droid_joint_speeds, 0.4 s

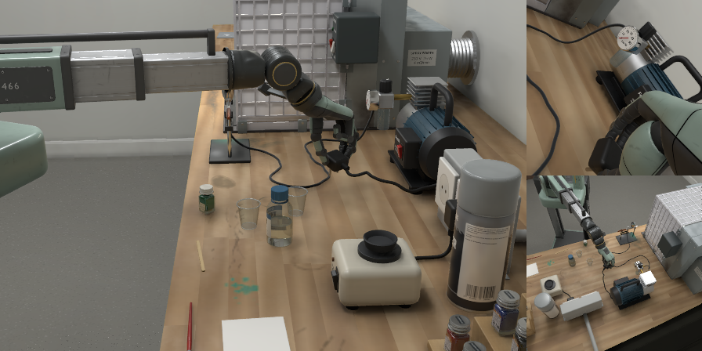R joints -37 89 100 134 6 -47 -25, 644 473 967, 20 -5 -98, 55 83 6, 34, tips 16 21 124, 24 69 125, 7 69 126, -10 42 56. Torso joints 667. Camera 1004 -724 1442, -37 85 -39, 92 40 -1

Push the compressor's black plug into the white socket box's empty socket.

[0.09, -0.02, -0.013, -0.013, -0.01, 0.27, 0.59, 0.81, 0.000, 0.000, 0.000, 0.000, 0.000, 0.000, 0.000, 0.000, 0.000, 0.000, 0.000, 0.000, 0.000]
